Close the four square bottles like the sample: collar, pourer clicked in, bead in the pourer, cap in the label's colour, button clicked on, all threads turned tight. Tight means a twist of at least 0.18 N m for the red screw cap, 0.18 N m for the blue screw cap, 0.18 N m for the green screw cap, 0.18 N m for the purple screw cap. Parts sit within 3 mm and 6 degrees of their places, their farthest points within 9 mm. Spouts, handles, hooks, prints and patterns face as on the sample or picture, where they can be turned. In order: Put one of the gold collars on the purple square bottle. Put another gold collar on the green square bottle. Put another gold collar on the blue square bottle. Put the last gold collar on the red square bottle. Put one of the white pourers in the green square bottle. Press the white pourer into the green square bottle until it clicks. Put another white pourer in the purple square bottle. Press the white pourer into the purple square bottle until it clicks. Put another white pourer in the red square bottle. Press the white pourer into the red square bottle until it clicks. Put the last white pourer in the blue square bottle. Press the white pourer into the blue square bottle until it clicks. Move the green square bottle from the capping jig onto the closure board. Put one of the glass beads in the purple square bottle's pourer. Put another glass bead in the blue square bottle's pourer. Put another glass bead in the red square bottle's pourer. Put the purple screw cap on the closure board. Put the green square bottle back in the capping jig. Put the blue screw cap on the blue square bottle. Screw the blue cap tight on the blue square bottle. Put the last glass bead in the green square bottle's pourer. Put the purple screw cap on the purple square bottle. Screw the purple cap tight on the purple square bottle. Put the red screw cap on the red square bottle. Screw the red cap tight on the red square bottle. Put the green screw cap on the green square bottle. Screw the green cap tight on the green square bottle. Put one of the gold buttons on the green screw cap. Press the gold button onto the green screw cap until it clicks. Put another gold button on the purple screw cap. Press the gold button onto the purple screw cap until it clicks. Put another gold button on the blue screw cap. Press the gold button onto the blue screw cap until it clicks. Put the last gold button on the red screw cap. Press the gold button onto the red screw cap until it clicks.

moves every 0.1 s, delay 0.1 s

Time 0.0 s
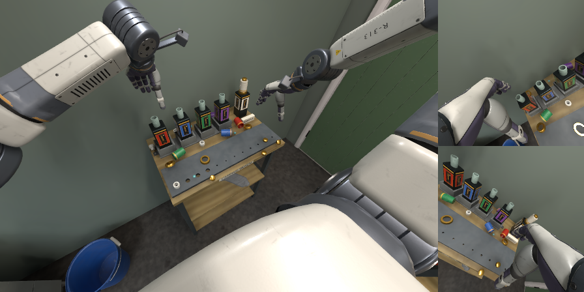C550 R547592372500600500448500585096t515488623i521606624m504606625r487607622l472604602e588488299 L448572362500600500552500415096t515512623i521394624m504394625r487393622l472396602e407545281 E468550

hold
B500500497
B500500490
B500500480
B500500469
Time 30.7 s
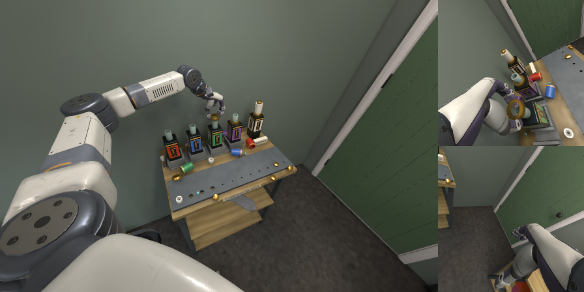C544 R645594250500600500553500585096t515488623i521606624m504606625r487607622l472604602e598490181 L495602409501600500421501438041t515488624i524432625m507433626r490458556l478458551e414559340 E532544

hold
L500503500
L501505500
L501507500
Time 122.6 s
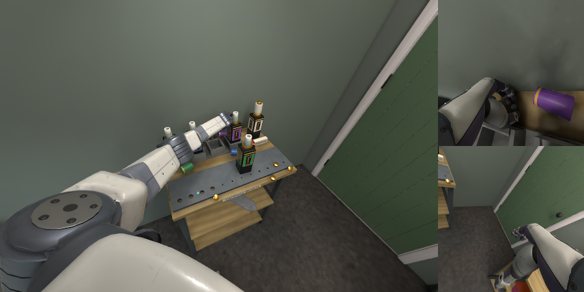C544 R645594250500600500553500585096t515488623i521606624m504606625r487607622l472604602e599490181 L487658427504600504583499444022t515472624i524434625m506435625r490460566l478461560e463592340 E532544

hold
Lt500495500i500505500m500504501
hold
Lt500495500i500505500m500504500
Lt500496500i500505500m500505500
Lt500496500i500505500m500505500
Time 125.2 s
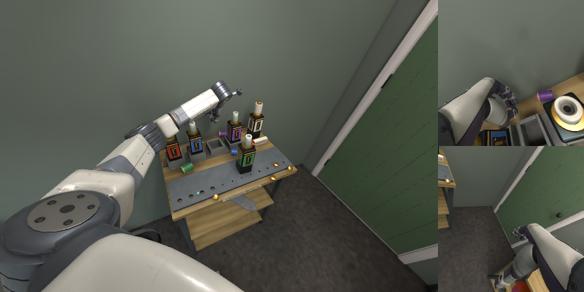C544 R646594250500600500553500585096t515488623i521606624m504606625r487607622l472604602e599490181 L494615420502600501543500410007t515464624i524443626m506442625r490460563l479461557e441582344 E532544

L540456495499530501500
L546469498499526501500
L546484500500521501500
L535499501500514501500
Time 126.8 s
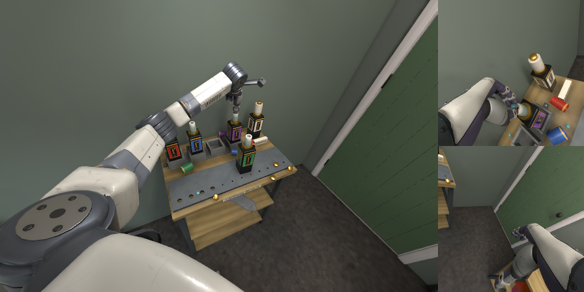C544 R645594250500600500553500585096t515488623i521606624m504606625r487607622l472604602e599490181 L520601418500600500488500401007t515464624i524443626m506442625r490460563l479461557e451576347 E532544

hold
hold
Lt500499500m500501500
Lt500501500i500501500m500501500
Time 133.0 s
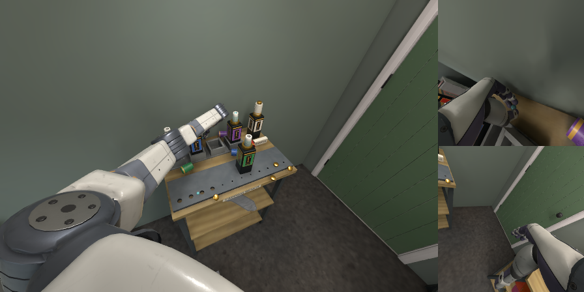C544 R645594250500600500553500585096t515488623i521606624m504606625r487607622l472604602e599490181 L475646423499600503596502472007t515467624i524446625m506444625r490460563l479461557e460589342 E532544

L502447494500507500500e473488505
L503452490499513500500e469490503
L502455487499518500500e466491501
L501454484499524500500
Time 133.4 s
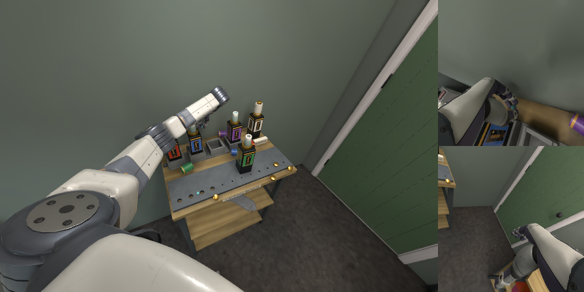C544 R645594250500600500553500585096t515488623i521606624m504606625r487607622l472604602e599490181 L476624420499600503591502459007t515467624i524446625m506444625r490460563l479461557e448585344 E532544

L500451482499529500500
L497448479499533501500
L494447476498535501500
L490448472498536500500e452478489
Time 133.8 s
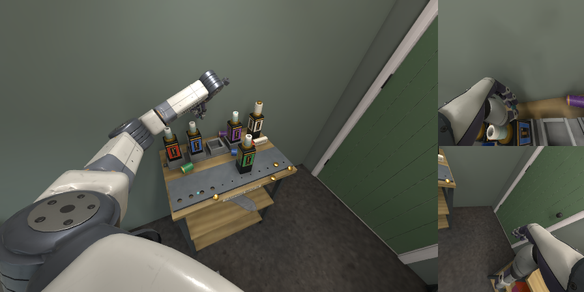C544 R645594250500600500553500585096t515488623i521606624m504606625r487607622l472604602e599490181 L475604412499600502567502425007t515467624i524446625m506444625r490460563l479461557e432580343 E532544

L486454469498535499500e450479484
L483482471499530499500e451486478
L484509477499524500500e455492475
L491521487499516500500
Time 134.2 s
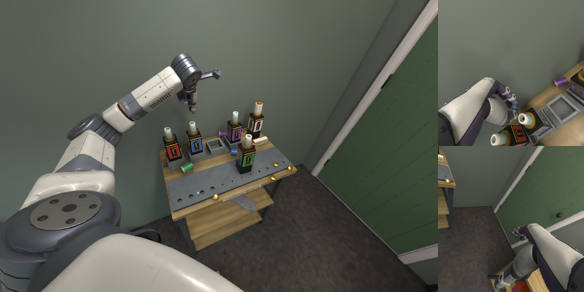C544 R645594250500600500553500585096t515488623i521606624m504606625r487607622l472604602e599490181 L469591400500600501526501403007t515467624i524446625m506444625r490460563l479461557e412573337 E532544

L497518496499509499500
L500511500499504499500
hold
L500500500500500500500
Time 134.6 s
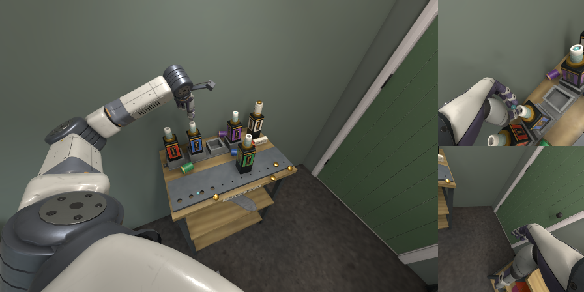C544 R645594250500600500553500585096t515488623i521606624m504606625r487607622l472604602e599490181 L468597398500600500514500401007t515467624i524446625m506444625r490460563l479461557e403572330 E532544

hold
hold
L501503500
L501507500
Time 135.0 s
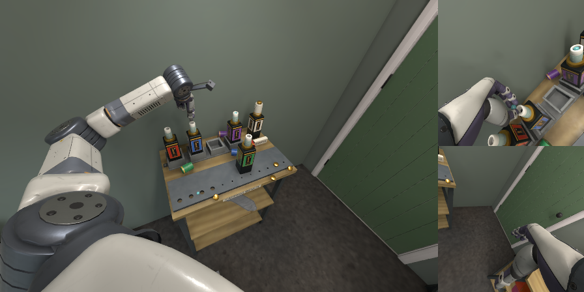C544 R645594250500600500553500585096t515488623i521606624m504606625r487607622l472604602e599490181 L468597398500600500514500401007t515467624i524446625m506444625r490460563l479461557e403572331 E532544

L501509500
L500509500
L500508500
L500506500
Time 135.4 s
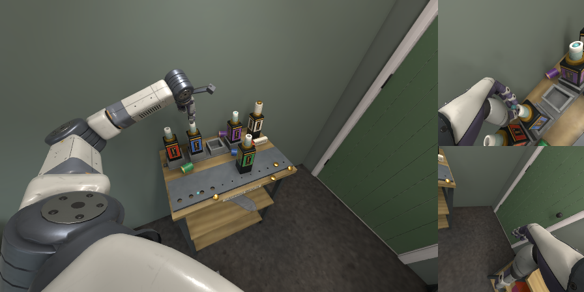C544 R645594250500600500553500585096t515488623i521606624m504606625r487607622l472604602e599490181 L468600398500600500514500401007t515467624i524446625m506444625r490460563l479461557e403572330 E532544

hold
hold
hold
Lt500498500i500501500
Lt500501500i500501500m500501500
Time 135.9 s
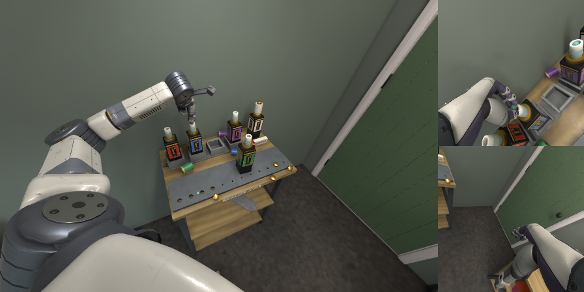C544 R645594250500600500553500585096t515488623i521606624m504606625r487607622l472604602e599490181 L468601398500600500514500401007t515467624i524446625m506444625r490460563l479461557e402573330 E532544

Lt500502500i500498500m500498500
Lt500504500i500495500m500495500
Lt500507500i501487500m500489500r500500501l500500501
Lt500504500i500490500m500492500r500500502
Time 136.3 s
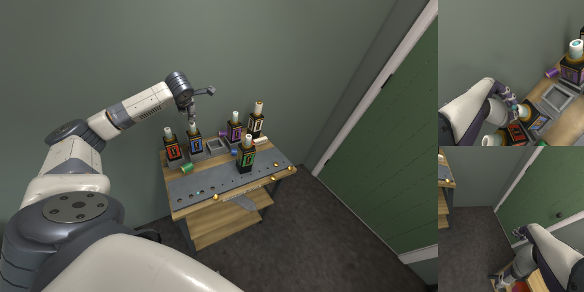C544 R645594250500600500553500585096t515488623i521606624m504606625r487607622l472604602e599490181 L468601398500600500514500401011t515469625i524444625m506442625r490460563l479461557e402573330 E532544

Ll500500502
Lt500499500r500500502
L501495497500501500500
L503487491500504500500
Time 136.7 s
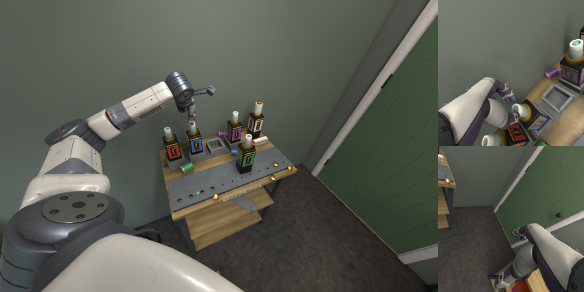C544 R645594250500600500553500585096t515488623i521606624m504606625r487607622l472604602e599490181 L468601398500600500514500401024t515473625i524434625m506434625r490460565l479461559e402573330 E532544

L505486478500510500500
L509495460500519500500
L510508448500526500500
L508519445500531500500
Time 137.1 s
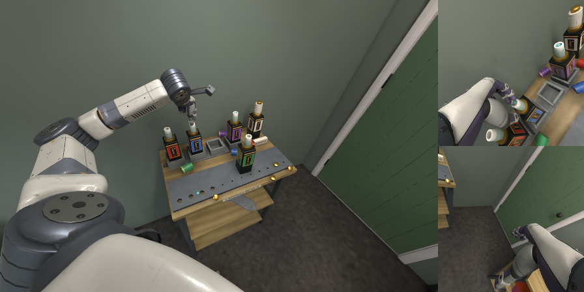C544 R645594250500600500553500585096t515488623i521606624m504606625r487607622l472604602e598490181 L470598389500600500500500400023t515472625i524434625m506434625r490460566l479461559e398569327 E532544

L507528448500533500500
L506533451499535500500
L506536453499537499500
L505538455499537499500
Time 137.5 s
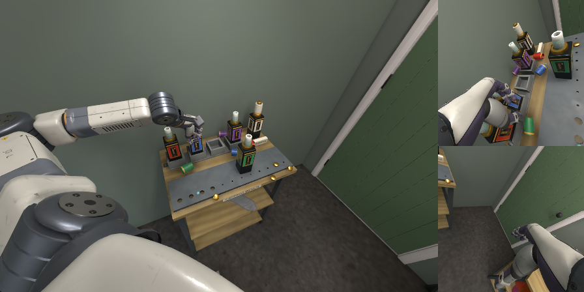C544 R646594250500600500553500585096t515488623i521606624m504606625r487607622l472604602e599490181 L474608367499600501455500411023t515472625i524434625m506434625r490460566l479461559e385556315 E532544

L504540456499536499500
L503543458499535499500
L503545462500533499500
L502547467500529500500
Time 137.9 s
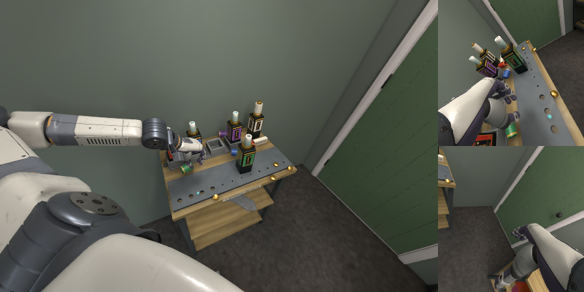C544 R645594250500600500553500585096t515488623i521606624m504606625r487607622l472604602e599490181 L475624349500600500417500444023t515472625i524434625m506434625r490460566l479461559e382548310 E532544

L502541475500522500500
L501532484499515500500
L500520492500508500500
L500509497500503500500
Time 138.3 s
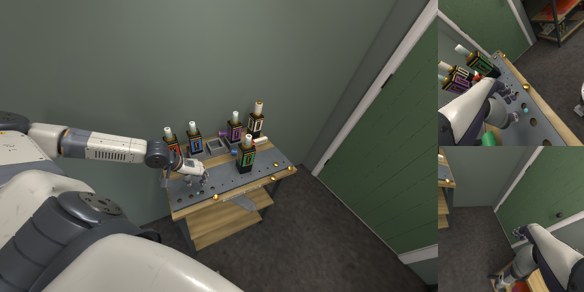C544 R645594250500600500553500585096t515488623i521606624m504606625r487607622l472604602e599490181 L476641338500600500403500475023t515472625i524434625m506434625r490460566l479461559e383554312 E532544

hold
hold
hold
hold
L500510501i500501500
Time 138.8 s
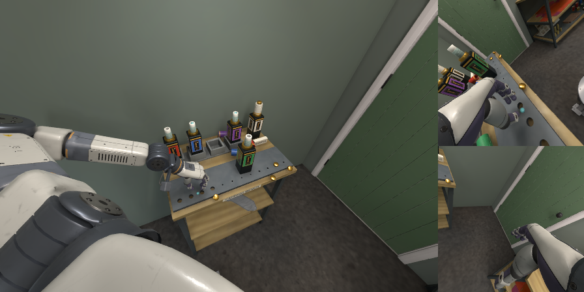C544 R645594250500600500553500585096t515488623i521606624m504606625r487607622l472604602e599490181 L476643337500600500403500477023t515472625i524434625m506434625r490460566l479461559e383555313 E532544

L500521501
L500525500
L500522500
L500517500
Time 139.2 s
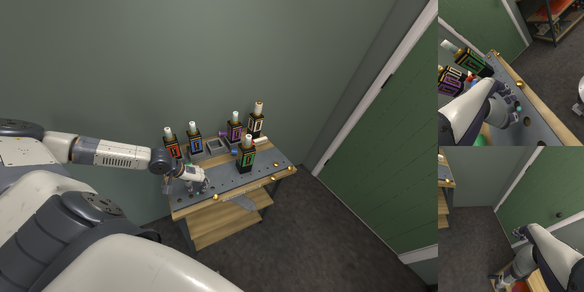C544 R645594250500600500553500585096t515488623i521606624m504606625r487607622l472604602e599490181 L476649338500600500403500477023t515472625i524435625m506434625r490460566l479461559e384560314 E532544

L500511500
hold
hold
hold
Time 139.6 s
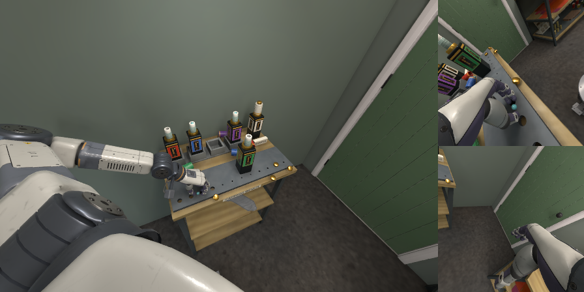C544 R645594250500600500553500585096t515488623i521606624m504606625r487607622l472604602e599490181 L476654338500600500403500477023t515472625i524435625m506434625r490460566l479461559e385564314 E532544

Lt500494500i500505500m500505500
hold
Lt500493500i499506500m500505500
Lt500494500i499506500m500505500
Lt500494500i500506500m500505500
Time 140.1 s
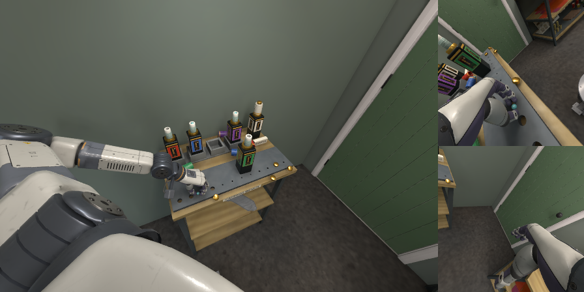C544 R645594250500600500553500585096t515488623i521606624m504606625r487607622l472604602e599490181 L476654338500600500403500477013t515467625i524440626m506439625r490460566l479461559e385563314 E532544

Lt500493499i500506500m500505500
Lt500496499i500501500m500505500
Lt500494498i499503499m500502499
Lt501493498r500500499l500500499
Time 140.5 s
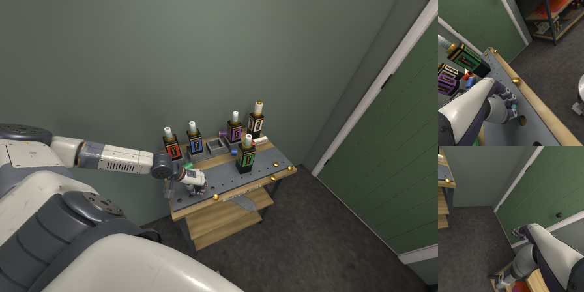C544 R645594250500600500553500585096t515488623i521606624m504606625r487607622l472604602e599490181 L476654338500600500403500477006t515466626i524444626m506444626r490460566l479461559e385563314 E532544

Lr500500498l500500498
Lr500500497
hold
hold
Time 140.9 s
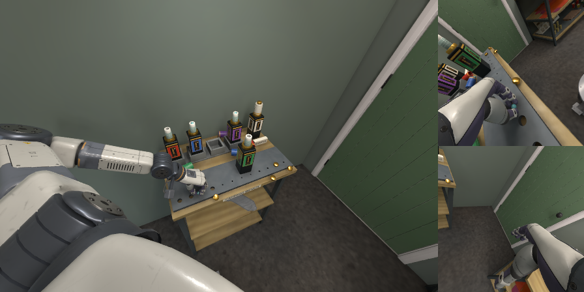C544 R645594250500600500553500585096t515488623i521606624m504606625r487607622l472604602e599490181 L476654338500600500403500477006t515465625i524444626m506443626r491460564l479461558e385563314 E532544

L499489501
L497476504
L491462513500497500500
L484455522500494500500
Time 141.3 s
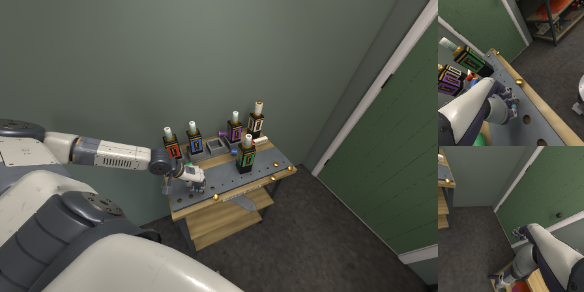C544 R645594250500600500553500585096t515488623i521606624m504606625r487607622l472604602e599490181 L475648339500600500403500477006t515465625i524444626m506443626r491460563l479461557e384560313 E532544

L478451529500491500500
L476451532500490500500e492463481
L475452534500489500500
L474454535500489500500
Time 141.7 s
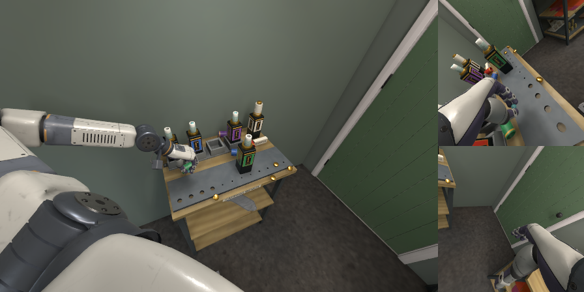C544 R645594250500600500553500585096t515488623i521606624m504606625r487607622l472604602e599490181 L466628351500600501406500465006t515465625i524444626m506443626r491460563l479461557e381543308 E532544

L473456536499489500500
L473457538499488500500
L473458540500489500500
L472462540500490500500
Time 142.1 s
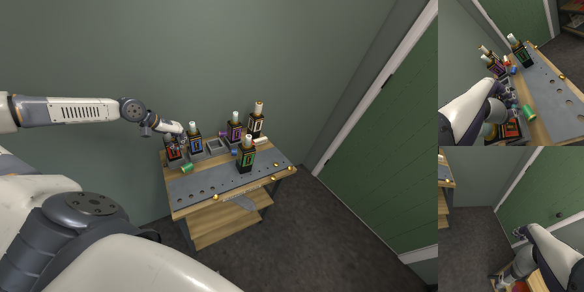C544 R645594250500600500553500585096t515488623i521606624m504606625r487607622l472604602e599490181 L455609366500600500414500450006t515465625i524444626m506443626r491460563l479461557e379536301 E532544

L473469541500491500500
L475476539500492500500
L483488530500495500500
L489497521
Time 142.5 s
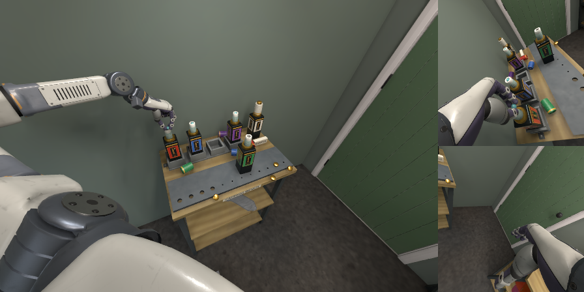C544 R645594250500600500553500585096t515488623i521606624m504606625r487607622l472604602e599490181 L444597382500600500420500440006t515465625i524444626m506443626r491460563l479461557e379537302 E532544

L495502510
L498501503501499501500
hold
hold
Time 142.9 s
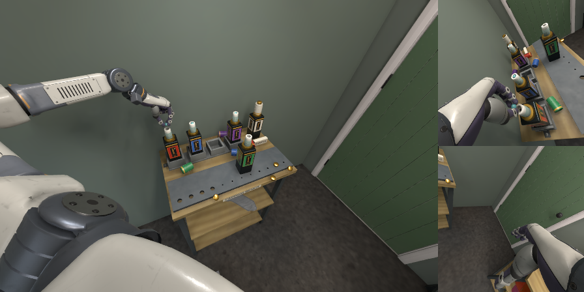C544 R645594250500600500553500585096t515488623i521606624m504606625r487607622l472604602e599490181 L442597386500600500421500439006t515465625i524444626m506443626r491460563l479461557e380540304 E532544

hold
L500505501
L499510501
L499511500
